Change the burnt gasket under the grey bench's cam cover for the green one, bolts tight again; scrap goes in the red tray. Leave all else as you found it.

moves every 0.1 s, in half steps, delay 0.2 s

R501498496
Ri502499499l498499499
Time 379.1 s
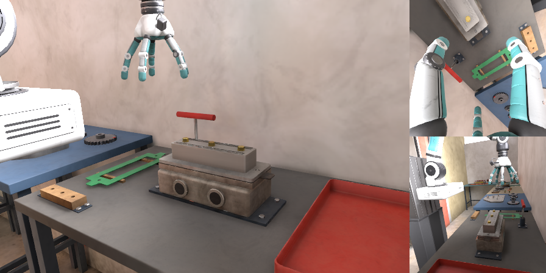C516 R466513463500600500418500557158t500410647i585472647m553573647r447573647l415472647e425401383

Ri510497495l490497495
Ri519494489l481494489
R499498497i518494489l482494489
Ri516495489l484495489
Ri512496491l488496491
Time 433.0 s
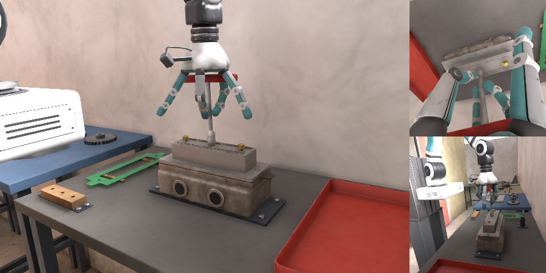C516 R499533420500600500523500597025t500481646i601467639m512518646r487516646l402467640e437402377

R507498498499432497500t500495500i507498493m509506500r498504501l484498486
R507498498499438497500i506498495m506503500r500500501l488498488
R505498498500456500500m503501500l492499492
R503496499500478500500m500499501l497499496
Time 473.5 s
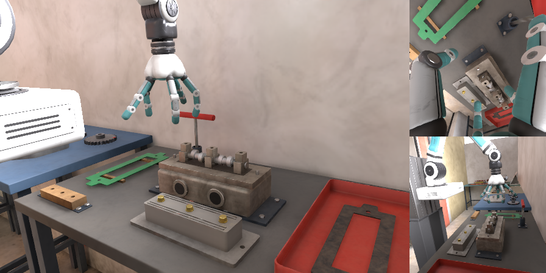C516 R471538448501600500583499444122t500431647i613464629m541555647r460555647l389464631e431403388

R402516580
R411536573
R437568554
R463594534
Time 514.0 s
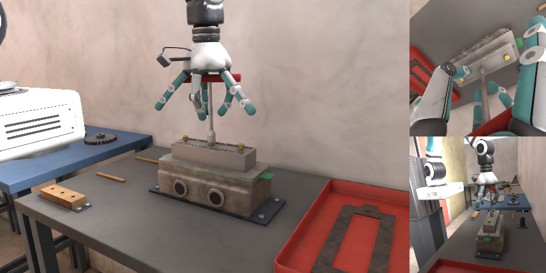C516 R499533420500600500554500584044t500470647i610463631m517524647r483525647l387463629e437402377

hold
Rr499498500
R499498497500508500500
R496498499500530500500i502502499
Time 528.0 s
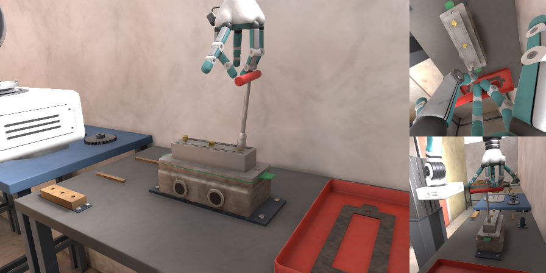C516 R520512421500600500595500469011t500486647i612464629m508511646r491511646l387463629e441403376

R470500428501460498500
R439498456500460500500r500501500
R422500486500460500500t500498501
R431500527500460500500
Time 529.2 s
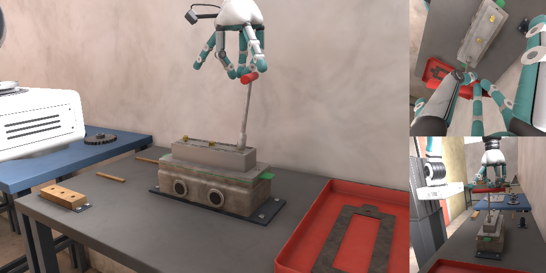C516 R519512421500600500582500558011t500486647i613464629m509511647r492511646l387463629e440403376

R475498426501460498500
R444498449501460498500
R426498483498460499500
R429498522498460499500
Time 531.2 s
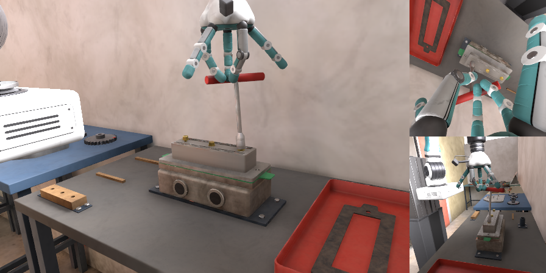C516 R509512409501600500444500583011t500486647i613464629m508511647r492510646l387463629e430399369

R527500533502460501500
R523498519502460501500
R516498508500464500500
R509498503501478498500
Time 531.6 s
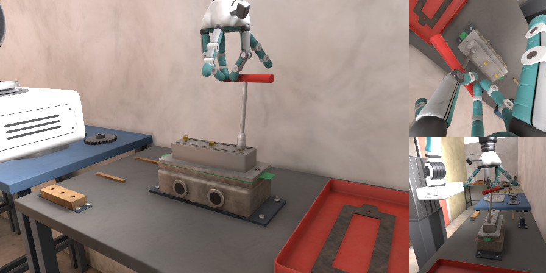C516 R511513420500600500422500562011t500486647i613464629m508511647r492511646l387463629e435401373

hold
hold
R499498497500500500500
R498498495t500499500m501502500r499502501
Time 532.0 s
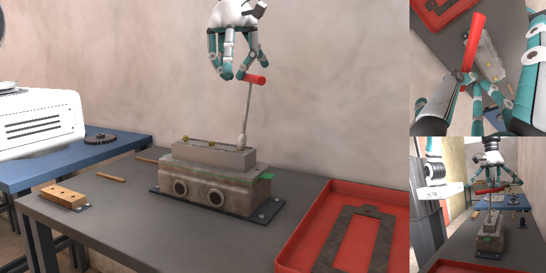C516 R514513422500600500412500547012t500486647i613464629m508511647r492511646l387463629e437401375

R485496488t500495500m503504500r497504501
R472492484t500491499m505507499r495507500
R472482482t500489500m506509500r494509500
R485476482500494500500t500489500m507510500r493510500
R513478481500472500500
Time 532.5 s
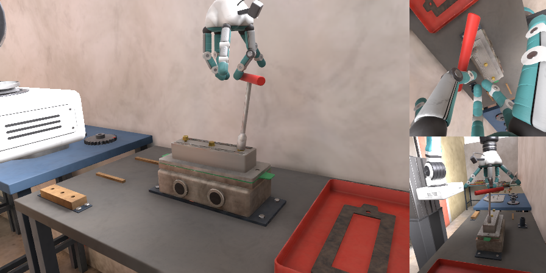C516 R511512420500600500412500547020t500481647i613464629m510514646r490514647l387463629e434400373

R538484481500446500500
R553492480499428502500
R553502480500424500500
R535522485500444500500
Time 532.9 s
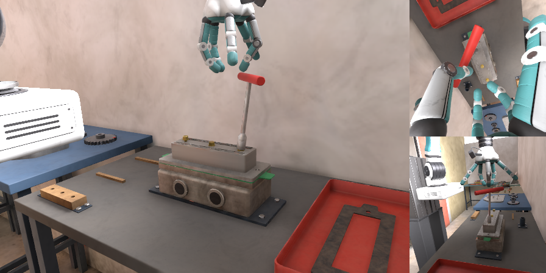C516 R513507416501600500404501527042t500471647i613464629m517523646r483523647l387463629e433400371

R512538489500470500500
R492530493501488498500
R477512494
R470502494
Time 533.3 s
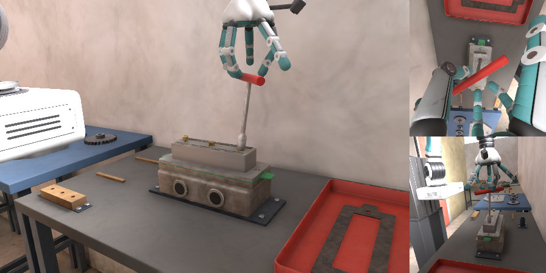C516 R521512413499600500401499485043t500470647i613464629m517524646r483524647l387463629e440402373

R472500495
R479506495
R486514497
R498528499
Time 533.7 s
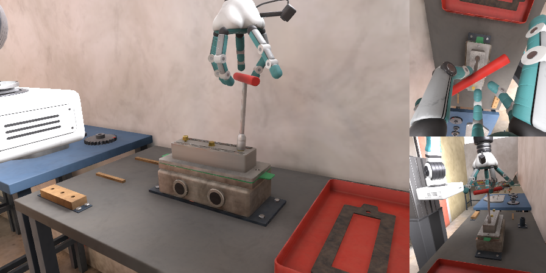C516 R515514412500600500401500484043t500470647i613464629m517524646r483524647l387463629e436401372

R512542502
R522550503
R526550505
R520544505500500500500
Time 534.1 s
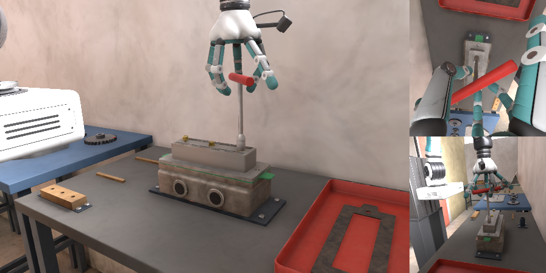C516 R515520412500600500401500484043t500470647i613464629m517524646r483524647l387463629e439402373

R512536502500504500500
R507526498500520500500
R506516496500540500500
R503506492501568498500
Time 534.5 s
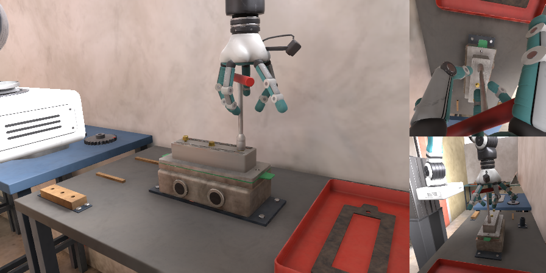C516 R519530414500600500401500485043t500470647i613464629m517524646r483524647l387463629e448406377

R500500487501590498500
R497498484500600500500
R494498485500602500500
R492498487500602500500
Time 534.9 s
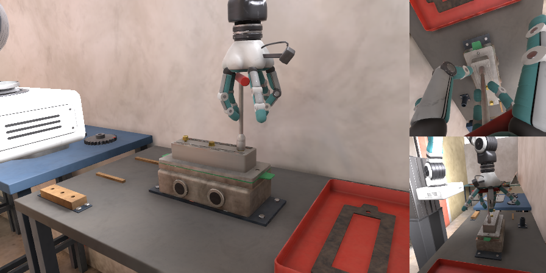C516 R520533412500600500406500533043t500470647i613464629m517524646r483524647l387463629e449406377

R489498488500602500500
R488498492500602500500
R487498494500602500500
R487500495500602500500
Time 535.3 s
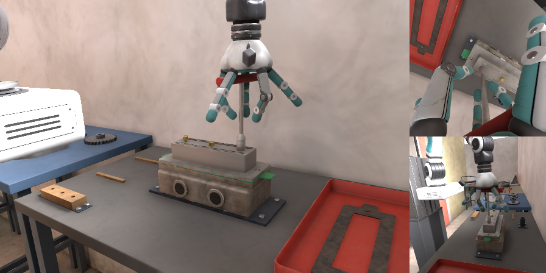C516 R519533410500600500457500590043t500470647i613464629m517524646r483524647l387463629e448405376

R486500497502602501500
R488498498502594501500i500499500
R490498499500580500500
R494498500500548500500
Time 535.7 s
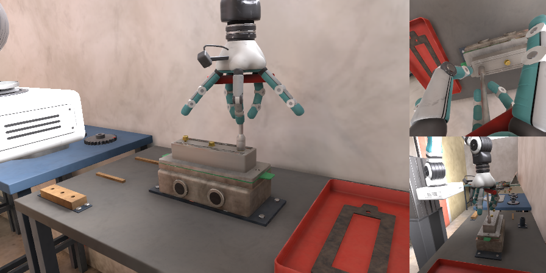C516 R516533409500600500533500595043t500470647i613464629m517524646r483524647l387463629e446404375

R496498499500518500500i500501500r499499499
Ri501501500
hold
R501500498502506501500i500501500r499499500
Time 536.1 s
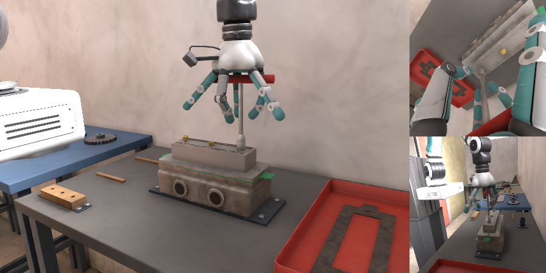C516 R515533409501600500565500576044t500470647i613462629m517524646r483525647l387463629e445404375

R498500499502526501500i499502501
R496500501500550500500i499502502
R493500502500562500500i498503502
R494500504500566500500
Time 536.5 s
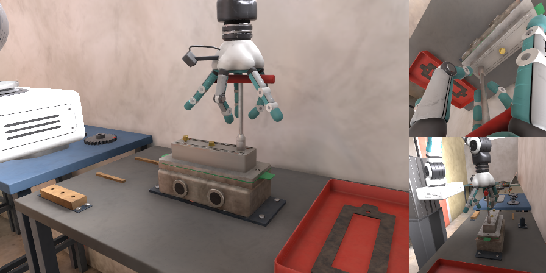C516 R515533409500600501570499571044t500470647i611463631m517524646r483525646l387463629e445404375

R494498504500566500500i503501498r499498500
R494498504502568501500i506500495
R495498507502568501500i507500494
R498498506501570503500
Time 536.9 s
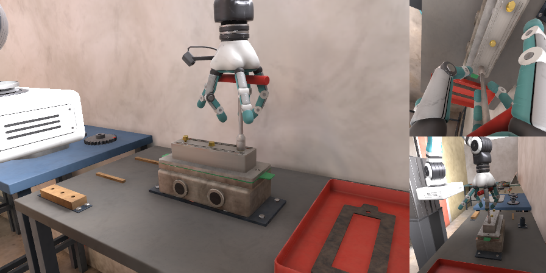C516 R514533410501600500594499534044t500470647i609464633m517524646r483525646l387463629e444404376

R498500506502570501500r499497500
R498500506500570500500i504502496
R500498506500570500500
R501500504502566501500i504503497r499496500
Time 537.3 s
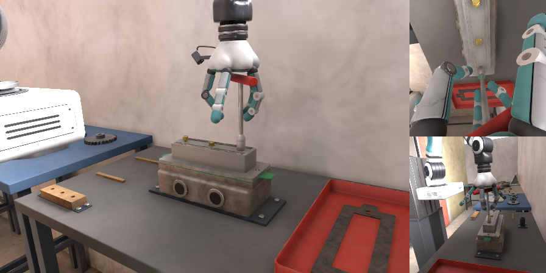C516 R513533412500600500599500488044t500470647i612462629m517524646r483526647l387463629e444404376

R499500502502546501500i505503495r498495500
Ri506503495
Ri506503494
Rr499494499
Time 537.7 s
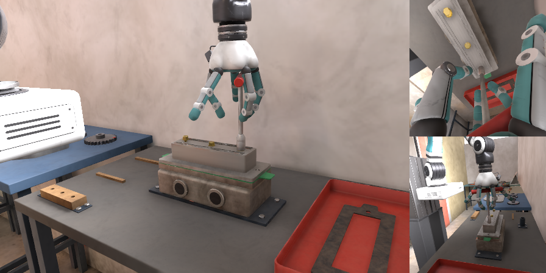C516 R513533414500600500589500454045t500470647i612462630m517524646r482526647l387463629e444404377

R501500498502516501500i506503494
R500498500502534501500r499494499
R501498503500554500500r499494499
R502500505500564500500i505503494
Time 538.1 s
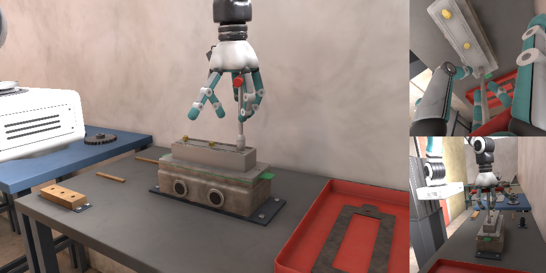C516 R513533414500600500587500451044t500470647i613463629m517524646r482525647l387463629e445404377

R502500505502568501500i506503493r499493499
R505498504502570501500i507503492
R505498504500572500500i507502492
R505500504501572498500i507503492r499493498
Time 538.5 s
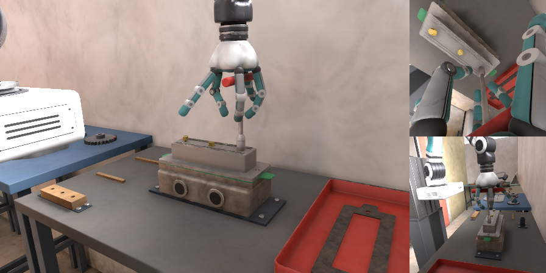C516 R514533415500600500563500423044t500470647i613463629m517524646r482525647l387463629e445405377

R506500502503566499500i507503492
R504498501502548501500i508503491
Ri508503491
R501500498501522498500i508503490
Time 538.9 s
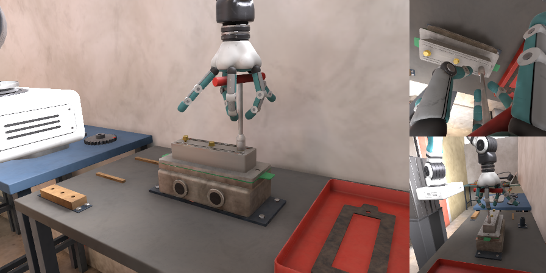C516 R515533416500600500533500405043t500470647i614462627m517524646r483524646l387463629e446405378

Ri509502489r498493500
Ri509502489
R502498501503524499500i509503489r497493500
R504498501503534499500i508503490
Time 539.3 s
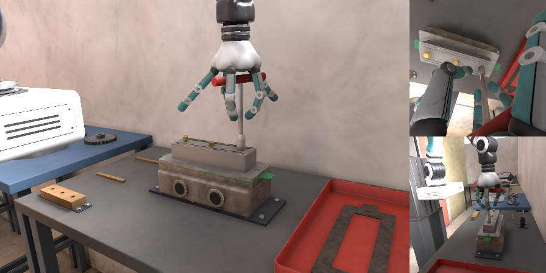C516 R515533416500600500531500405043t500470647i616461625m517524646r483525646l387463629e446405378

R504498501501544498500i508503490
R504498501501538498500i508503490
Ri508503491
hold
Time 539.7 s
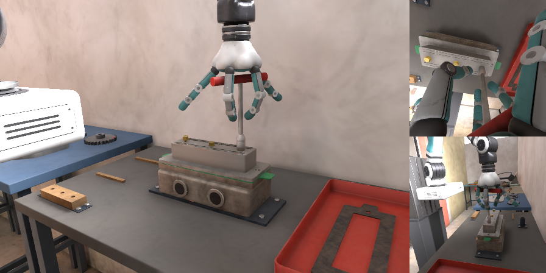C516 R515533416499600499522500402043t500470647i618461624m517524646r483525647l387463629e447405378

Ri507504491r497492498
R504498499501526498500i507504491r496492498
R504498499501538498500i507504491
R506498502501546496500i507504491
R506498502503544497500i508505491
R504500499503542499500i509506491
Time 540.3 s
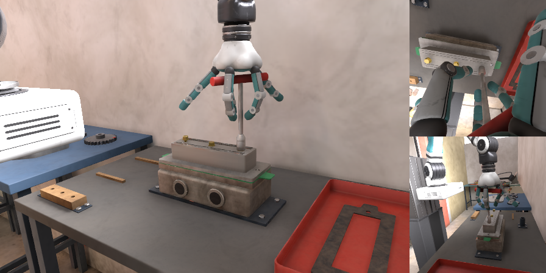C516 R515533416499600499519499402044t500470647i617460624m517524646r484526646l387463629e447405378

R504500499i510507490r495487499
Ri510509489
R504500499501534498500i511509489r495485499
R501500498501514498500i511510489r495484498
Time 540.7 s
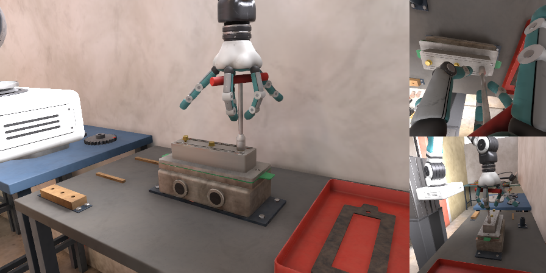C516 R515533416499600500517500401046t500470647i615457625m517524646r485530647l387463629e447406378

R499500497503494499500i511510489r494483498
R498498495501480498500i509507489r494486498
R496496494501470498500i506503492r496492498
R498484493501466498500i499500499r499499500
